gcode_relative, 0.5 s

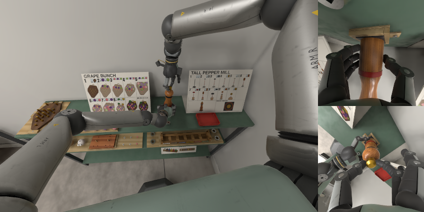R 602 -172 238, 0 -1 -100, 71 -70 0, 20, tips 0 -20 145, 23 77 145, 0 18 146, -23 77 145. L 596 -171 59, 75 -40 -52, 47 88 0, 51, tips 0 35 145, 23 -32 146, 0 -34 145, -23 -31 146. Base. Camera 131 -16 635, 64 -13 -76, -19 -98 0

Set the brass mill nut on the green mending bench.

T1 G91 G1 X-3.2 Y-1.4 Z21.0 A0.0 B0.0 C-4.5 S6.2
T1 M100 (thumb) 0.0 -2.5 0.5
T1 M100 (index) 0.0 2.5 -0.6
T1 M100 (middle) 0.0 3.8 1.6
T1 M100 (ring) 0.0 2.3 -1.0
T2 G91 G1 X0.0 Y0.0 Z0.0 A0.0 B0.0 C0.0 S36.4
